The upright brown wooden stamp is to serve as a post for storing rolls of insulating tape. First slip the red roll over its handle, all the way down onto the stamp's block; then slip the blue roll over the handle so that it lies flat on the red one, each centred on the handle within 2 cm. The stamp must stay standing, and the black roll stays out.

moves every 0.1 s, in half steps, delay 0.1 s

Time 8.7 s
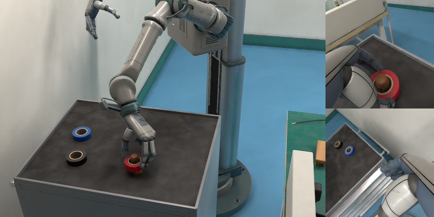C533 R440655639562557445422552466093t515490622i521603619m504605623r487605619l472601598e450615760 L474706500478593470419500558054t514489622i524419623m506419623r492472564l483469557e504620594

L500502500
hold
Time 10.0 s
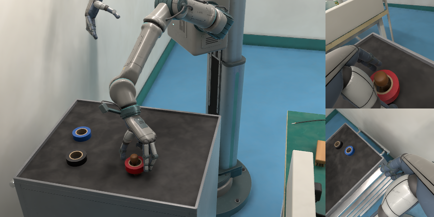C533 R440655639562557445422552466093t515490622i521603619m504605623r487605619l472601598e450615760 L474707500479593470419500558079t515500622i524406622m506406623r492470574l482469565e504620593

L491462510500502500500r500499503
L477442523498508499500r500499502l500499502
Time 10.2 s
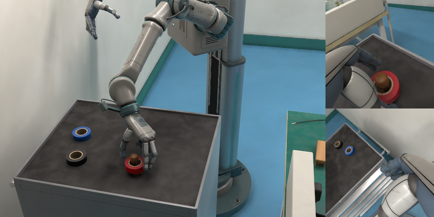C533 R440656639562557445422552466093t515490622i521603619m504605623r487605619l472601598e450615760 L473703501479593470419500559078t515499622i524406622m506406623r492469577l482468569e505618594

L463432536498514501500l500499502
L448446552500522500500
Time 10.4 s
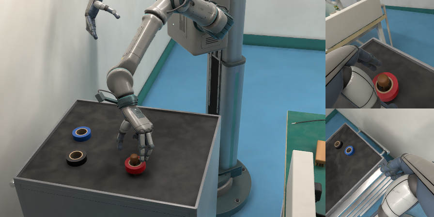C533 R440656639562557445422552466093t515490622i521603619m504605623r487605619l472601598e450615760 L469696505476592470422501563078t515499622i524406622m506406623r492469578l482468570e506613598

L438468562500528500500l500500501e505466536
L430488566499528502500e499476535
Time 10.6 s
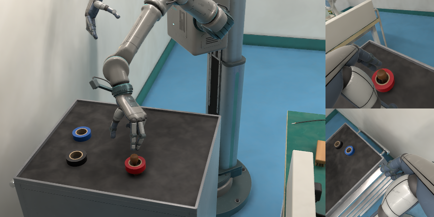C533 R440655639562557445422552466093t515490622i521603619m504605623r487605619l472601598e450615760 L462692512474592473429501571078t515499622i524406622m506406623r492469578l482468570e506609603

L427504569499528502500e489486534
L427514569500530500500e483492533
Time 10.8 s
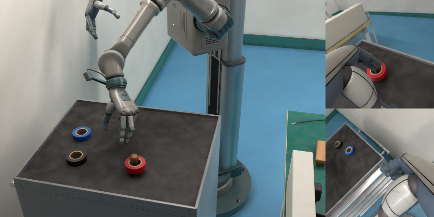C533 R440655639562557445422552466093t515490622i521603619m504605623r487605619l472601598e450615760 L454692519470592475437501578078t515499622i524406622m506406623r492469578l482468570e505607607

L427518569499530502500e481496530
L430518568499528502500e482500528
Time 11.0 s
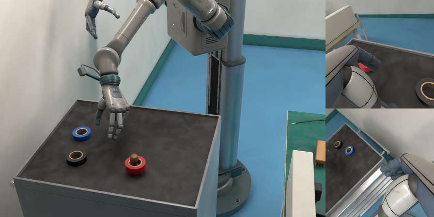C533 R440655639562557445422552466093t515490622i521603619m504605623r487605619l472601598e450615760 L446694527467592478446501584078t515499622i524406622m506406623r492469578l482468570e503607610

L430520568499528502500
L433520565499528502500
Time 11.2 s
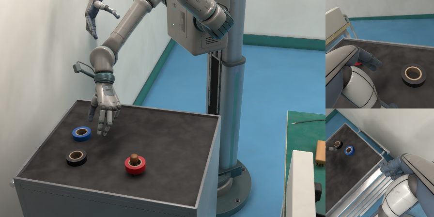C533 R440656639562557445422552466093t515490622i521603619m504605623r487605619l472601598e450615760 L438696535464592482456501590078t515499622i524406622m506406623r492469578l482468570e501607614

L436516559500526500500
L450512547500520500500
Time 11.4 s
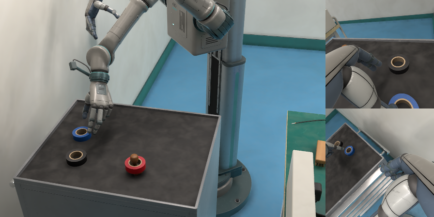C533 R440655639562557445422552466093t515490622i521603619m504605623r487605619l472601598e450615760 L431698542463592485465501594078t515499622i524406622m506406623r492469578l482468570e498608617

L466508532499514502500
L483504516
